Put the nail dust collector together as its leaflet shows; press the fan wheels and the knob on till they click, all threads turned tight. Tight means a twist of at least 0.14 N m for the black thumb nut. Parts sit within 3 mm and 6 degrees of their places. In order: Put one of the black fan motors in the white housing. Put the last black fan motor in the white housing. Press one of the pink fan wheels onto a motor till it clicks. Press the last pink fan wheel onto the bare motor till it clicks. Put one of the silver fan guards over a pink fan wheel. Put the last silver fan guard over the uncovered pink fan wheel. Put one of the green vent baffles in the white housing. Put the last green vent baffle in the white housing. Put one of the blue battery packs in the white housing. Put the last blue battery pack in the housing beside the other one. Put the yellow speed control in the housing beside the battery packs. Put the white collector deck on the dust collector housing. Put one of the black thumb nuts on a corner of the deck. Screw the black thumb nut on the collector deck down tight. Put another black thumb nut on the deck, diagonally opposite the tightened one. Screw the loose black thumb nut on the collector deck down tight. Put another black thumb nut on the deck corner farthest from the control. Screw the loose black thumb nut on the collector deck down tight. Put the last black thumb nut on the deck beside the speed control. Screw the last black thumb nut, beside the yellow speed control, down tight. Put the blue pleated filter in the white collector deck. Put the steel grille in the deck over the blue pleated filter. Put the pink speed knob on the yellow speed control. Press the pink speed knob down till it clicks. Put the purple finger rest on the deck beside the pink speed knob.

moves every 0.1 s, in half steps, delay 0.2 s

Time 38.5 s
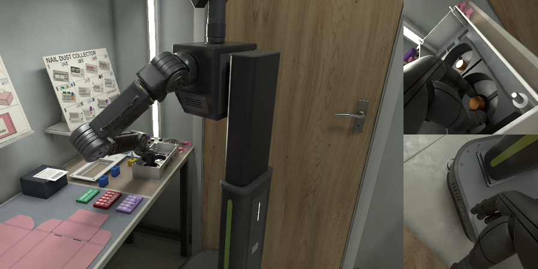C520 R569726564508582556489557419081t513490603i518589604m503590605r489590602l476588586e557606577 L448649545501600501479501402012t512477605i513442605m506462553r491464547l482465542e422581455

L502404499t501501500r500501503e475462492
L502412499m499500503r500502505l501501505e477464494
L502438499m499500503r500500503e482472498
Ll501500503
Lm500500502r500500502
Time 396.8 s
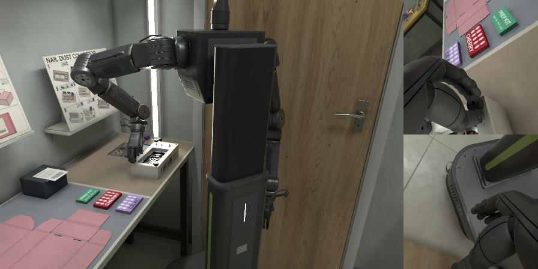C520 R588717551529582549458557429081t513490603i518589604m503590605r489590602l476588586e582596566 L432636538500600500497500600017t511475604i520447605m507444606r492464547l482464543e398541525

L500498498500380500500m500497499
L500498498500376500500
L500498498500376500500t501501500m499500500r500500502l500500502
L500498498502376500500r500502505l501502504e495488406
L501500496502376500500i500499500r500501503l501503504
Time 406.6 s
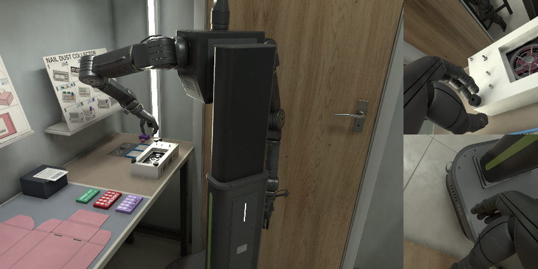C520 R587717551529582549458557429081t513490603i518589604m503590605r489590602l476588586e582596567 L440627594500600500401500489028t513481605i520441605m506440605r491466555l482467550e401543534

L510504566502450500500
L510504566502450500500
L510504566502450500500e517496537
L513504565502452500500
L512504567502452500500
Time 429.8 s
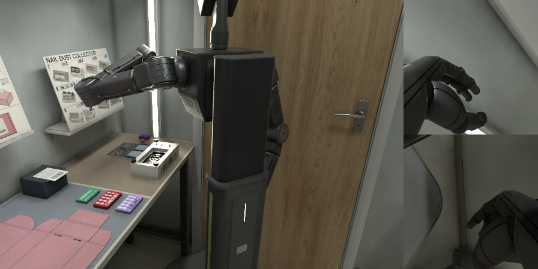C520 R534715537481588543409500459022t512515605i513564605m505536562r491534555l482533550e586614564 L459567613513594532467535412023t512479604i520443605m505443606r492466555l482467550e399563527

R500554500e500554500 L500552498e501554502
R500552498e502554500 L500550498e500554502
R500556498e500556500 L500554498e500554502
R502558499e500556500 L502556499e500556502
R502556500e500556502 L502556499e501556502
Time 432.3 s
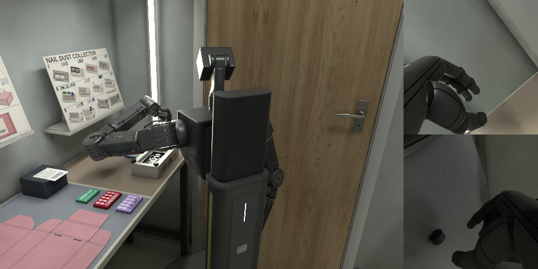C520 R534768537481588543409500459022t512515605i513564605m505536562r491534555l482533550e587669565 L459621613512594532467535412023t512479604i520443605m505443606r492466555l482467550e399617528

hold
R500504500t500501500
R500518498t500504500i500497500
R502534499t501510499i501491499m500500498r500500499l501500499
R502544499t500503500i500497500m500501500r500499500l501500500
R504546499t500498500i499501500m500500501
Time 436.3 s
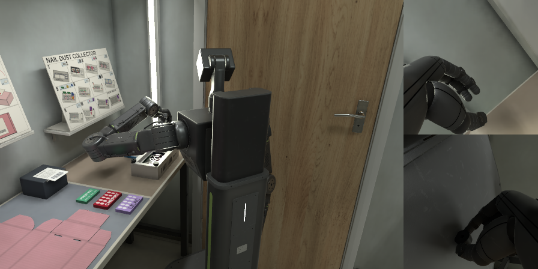C520 R534779537480588543409500458006t513525604i513552605m505537554r492533550l482533545e577672559 L459621613513594532467535412023t512479604i520443605m505443606r492466555l482467550e399618528

R500462498e498462500 L502462499e500462502
R500452498e501454502 L500452498e500454502
R500444500e509448506 L500442498e501446504
R500438500e516444510 L500436498e500442506
R500440500r500501499l500501499e510446509 L502440499e501444504
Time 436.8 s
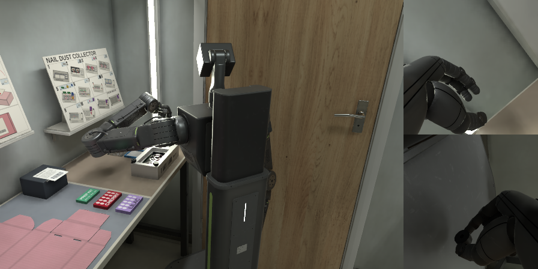C520 R534772537480588543409500458007t513525604i513552605m505538552r492534548l482534544e578664559 L459614613513594532467535412023t512479604i520443605m505443606r492466555l482467550e399610528

R502444500e505446503 L502444499e501446502
R500444500e501446502 L502444499e501446502
R500448500e498446500 L500446498e502448500
R500448500e500446500 L500446498e500446502
R500450500e498448500 L500448498e500448500
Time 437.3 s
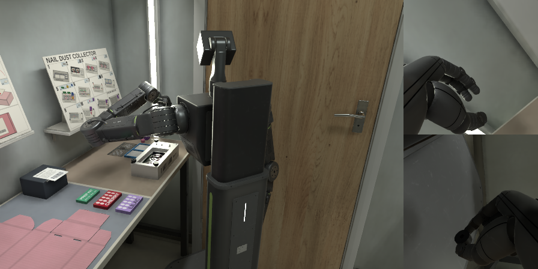C520 R534759537480588543409500458007t513525604i513552605m505538552r492535547l482535543e579653560 L459602613512594532467535412023t512479604i520443605m505443606r492466555l482467550e399598528

R500450500e498448500 L502448499e500448502
R500446498e502448500 L502446499e501448502
R500446500e502448500 L502446499e501448502
R502448499e500448500 L500448498e501448502
R502450500e498448500 L500448498e500448500
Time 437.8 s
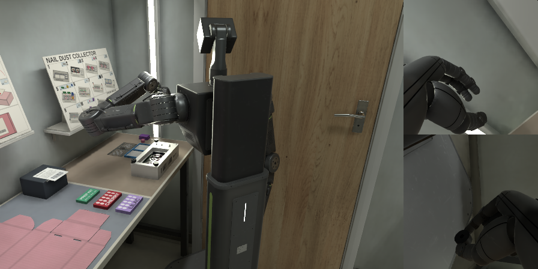C520 R534749537480588543409500458007t513525604i513552605m505538552r492535547l482535543e579642560 L459591613512594532467535412023t512479604i520443605m505443606r492466555l482467550e399587528

R500450500e496448499 L500450498e500448500
R500446500e502446500 L502446499e501446502
R500446498e500446500 L502446499e501446502
R500444498e501446502 L502444499e501446502
R500448498e500446500 L502446499e501446502
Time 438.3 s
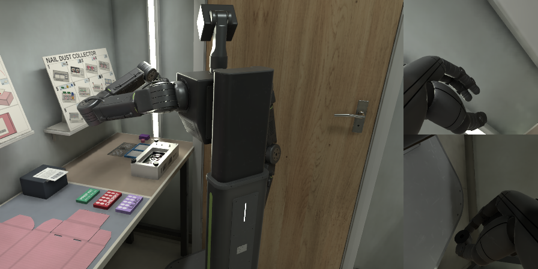C520 R534738537480588543409500458007t513525604i513552605m505538552r492535547l482535543e579631560 L459580613513594532467535412023t512479604i520443605m505443606r492466555l482467550e399576528

R500450500e498448500 L500448498e500448502
R502450500e500448500 L500448498e500448502
R502450500e498448500 L500450498e500450500
R500446500e502446500 L502446499e501448502
R500448498t503514495r499501499e498446500 L502446499e501448502
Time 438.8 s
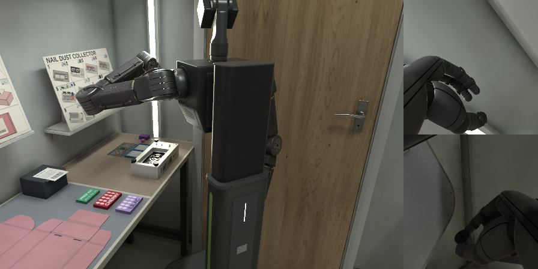C520 R534727537480588543409500458007t513525604i513552605m505538552r492535547l482535543e579621560 L459569613512594532467535412023t512479604i520443605m505443606r492466555l482467550e399566528

R500446498e500446500 L502446499e501446502
R500448498e498446500 L500446498e500446500
R500448500e500446500 L500446498e500446500
R500448500e500448500 L500446498e500448502
R502448500e500448500 L502448499e501448502
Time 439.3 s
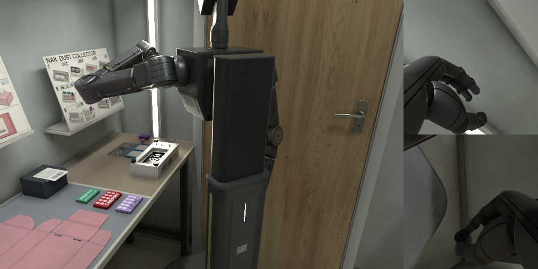C520 R534716537480588543409500458007t514526604i513553605m505538552r491536547l482535543e579610560 L459559613512594532467535412023t512479604i520443605m505443606r492466555l482467550e399555528

R502452499e493448496 L502452499e502450500
R502460499t500513496e482452489 L502460499e500454498
R500470498e484464490 L502470499e500466498
R500482500e491478494 L500482498
hold
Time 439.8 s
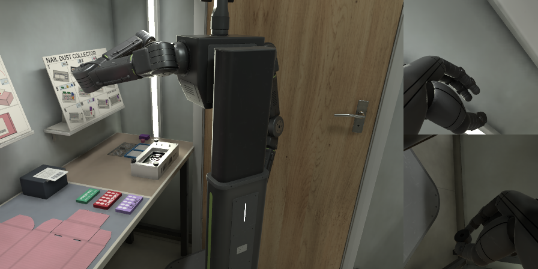C520 R534706537480588543409500458007t514526604i513553605m505538552r491536547l482535543e577599559 L459549613512594532467535412023t512479604i520443605m505443606r492466555l482467550e399545528

hold
hold
hold
hold
R500498502498502500500
R491498510493508496500
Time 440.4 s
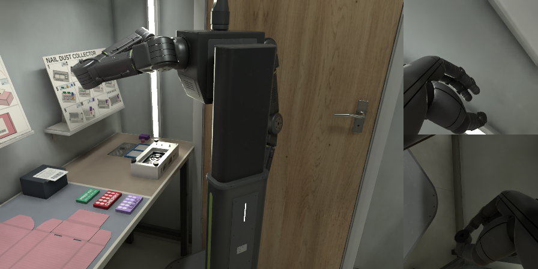C520 R534705537480588543409500458007t514526604i513553605m505538552r491536547l482535543e577598559 L459547613513594532467535412023t512479604i520443605m505443606r492466555l482467550e399544528

R480496524487516495500
R465492532479526493500e517494523
R453482531471538491500e525492517
R443470523463552491500e532492502
R433456514456566495500e535492484
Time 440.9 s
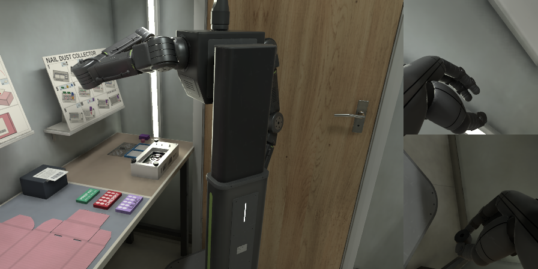C520 R529704541490593535404500471007t514526604i513553605m505538552r491536547l482535543e579598562 L459547613513594532467535412023t512479604i520443605m505443606r492466555l482467550e399544528

R422440507444586500500e534492471
R405414515427614513500e537490468
R394386544412638531500e541486477
R401376574412642548500e546484483
R424378598426630558500e546482483
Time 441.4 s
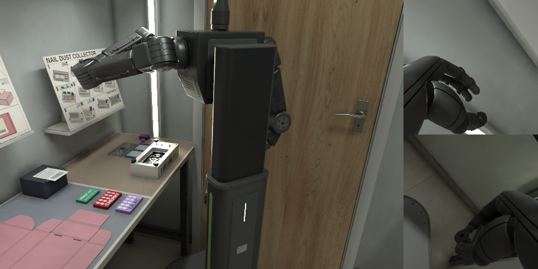C520 R512690543497600493407499537007t514526604i513553605m505538552r491536547l482535543e586596558 L459547613513594532467535412023t512479604i520443605m505443606r492466555l482467550e399544527

R450388609446610561500e543482478
R469394614462596561500e540482473
R484396620473586559500e534482469
R499390628483582558500e533482467
R512384633490576555500e530482464
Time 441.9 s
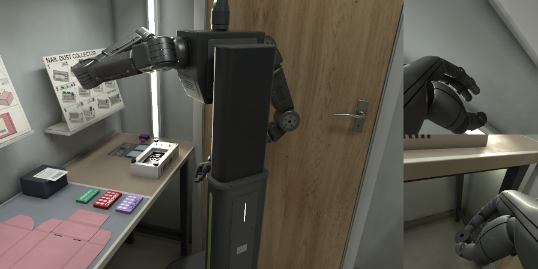C520 R499666565444579477463501593007t514526604i513553605m505538552r491536547l482535543e596592554 L459547613513594532467535412023t512479604i520443605m505443606r492466555l482467550e399544527

R522388627496568549500e526482463
R525404605501552537500e518486468
R521430571502536525500
R513460538
R507484514502510507500
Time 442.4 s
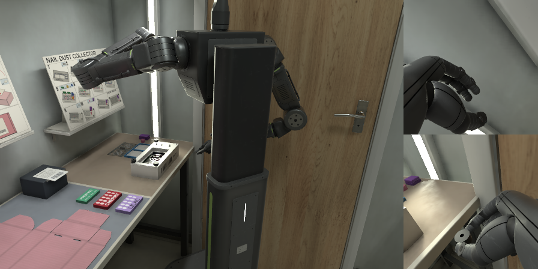C520 R501644590418557505506500600007t514526604i513553605m505538552r491536547l482535543e601588549 L459547613513594532467535412023t512479604i520443605m505443606r492466555l482467550e399544527

R501494502
hold
hold
hold
hold
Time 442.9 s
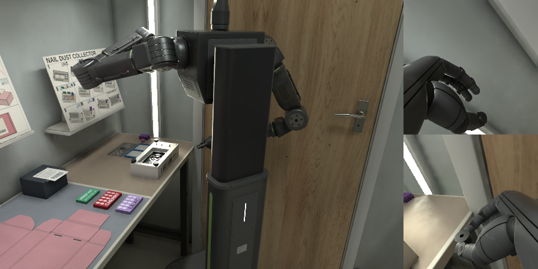C520 R502642592417555509510500599007t514526604i513553605m505538552r491536547l482535543e601588548 L459547613513594532467535412023t512479604i520443605m505443606r492466555l482467550e399544528

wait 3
R485500509
R468502521500502502500
R446504536500504502500
R431506545
R427508546500504500500
R432514543500504500500e431530528
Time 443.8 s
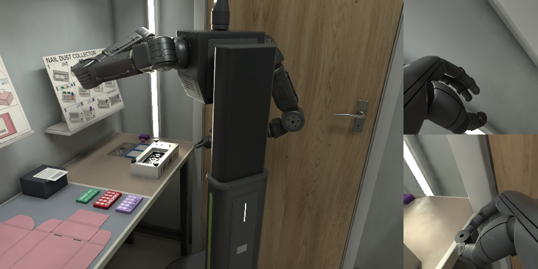C520 R496643596416554510512500599007t514526604i513553605m505538552r491536547l482535543e594592549 L459547613512594532467535412023t512479604i520443605m505443606r492466555l482467550e399544528

R449522532500504500500
R463532524500504500500
R480534514
R492530506
R498520501500502500500
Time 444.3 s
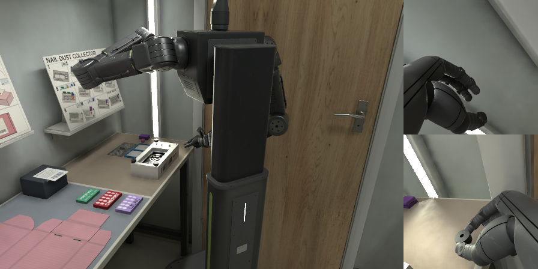C520 R484647604416554512514500599007t514526604i513553605m505538552r491536547l482535543e582597553 L459547613513594532467535412023t512479604i520443605m505443606r492466555l482467550e399544528

hold
hold
Rt500513496
hold
hold
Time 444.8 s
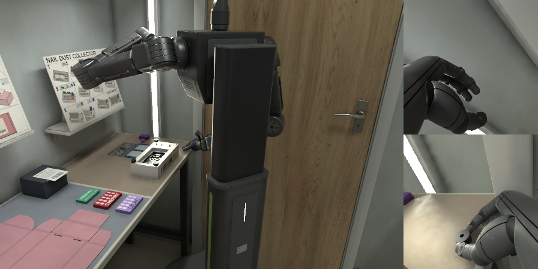C520 R483651604416553513515500599007t514526604i513553605m505538552r491536547l482535543e580598553 L459547613513594532467535412023t512479604i520443605m505443606r492466555l482467550e399544528

R502500499
R502504500
R502506500
R502506500
R502506499
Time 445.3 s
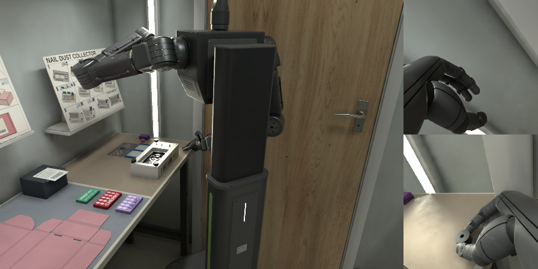C520 R483651604417554513515500599007t513526604i513553605m505538552r491536547l482535543e580598553 L459547613513594532467535412023t512479604i520443605m505443606r492466555l482467550e399544528

R502506499
R502506499
R500506498
R500498498
hold
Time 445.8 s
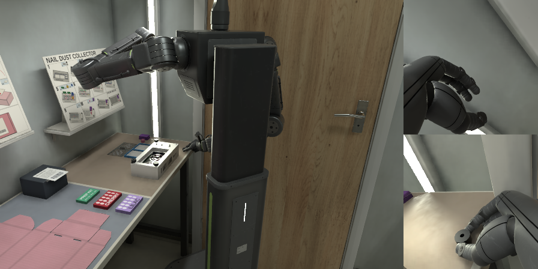C520 R483652605416553513515500599007t513526604i514553605m505538552r491536547l482535543e579598553 L459547613513594532467535412023t512479604i520443605m505443606r492466555l482467550e399544528

hold
hold
hold
hold
Rt501506498i501493498
Rt501500500i500499500
